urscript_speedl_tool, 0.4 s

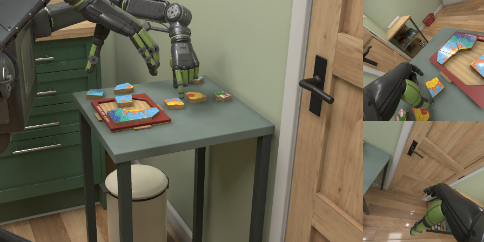R -109 335 984, 0 100 0, 99 0 11, 96, tips 15 -12 123, 21 106 124, 4 106 125, -13 107 122, -28 104 102. L 1 580 1504, 0 100 0, -19 0 98, 49, tips 15 -3 125, 15 -91 126, 7 -44 74, -10 -40 65, -21 -39 60. Base. Camera 635, 1 41 91, 100 -2 0

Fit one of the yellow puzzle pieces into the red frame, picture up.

speedl(in_tool([0.000, -0.001, 0.000, 0.00, 0.00, 0.00]), a=5) # right
rq_move(0) # right
set_thumb([0.000, 0.000, 0.000]) # right
set_index([0.000, 0.000, 0.000]) # right
set_middle([0.000, 0.000, 0.000]) # right
set_ring([0.000, 0.000, 0.000]) # right
set_little([0.000, 0.000, 0.000]) # right
speedl(in_tool([0.043, 0.002, 0.079, 0.03, 0.00, -0.09]), a=5) # left
rq_move(145) # left
set_thumb([0.000, -0.011, 0.000]) # left
set_index([0.000, 0.018, 0.000]) # left
set_middle([0.000, 0.000, 0.000]) # left
set_ring([0.000, 0.000, 0.000]) # left
set_little([0.000, 0.000, 0.000]) # left
set_base([0.000, 0.000, 0.000])
